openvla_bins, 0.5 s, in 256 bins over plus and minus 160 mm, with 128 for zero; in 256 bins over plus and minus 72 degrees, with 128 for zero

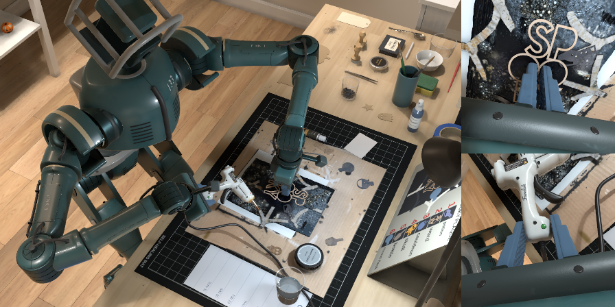R -62 109 1526, 37 4 93, 48 85 -23, 32. L 155 100 1654, 2 66 75, -35 70 -62, 6. Base. Camera 1345, 0 -67 -74

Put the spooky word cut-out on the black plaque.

128 128 128 128 128 128 0 118 129 133 128 135 136 8 128 128 128
